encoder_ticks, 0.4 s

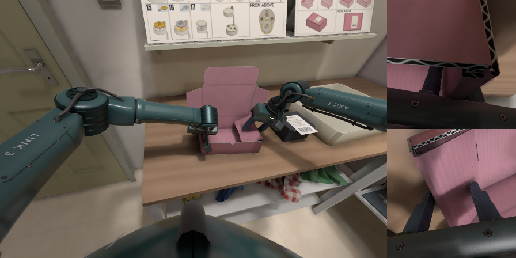R joints 86 53 -94 89 -84 64 -144, 543 -241 66, 19 30 -93, 0 95 31, 53. L joints 87 3 -108 78 -125 71 -97, 567 -26 26, 55 8 -83, 2 99 11, 24. Torso joints 297. Base. Head 0 43. Camera 109 0 470, 73 0 -68, 0 -100 0
3025,2649,983,3058,1094,2772,405,53,3039,2084,823,2932,628,2861,949,24,297,0,0,2048,2047,2537

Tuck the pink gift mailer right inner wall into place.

3046,2615,897,3166,718,2728,664,38,3022,2065,800,2914,598,2858,972,24,295,0,0,2048,2047,2537
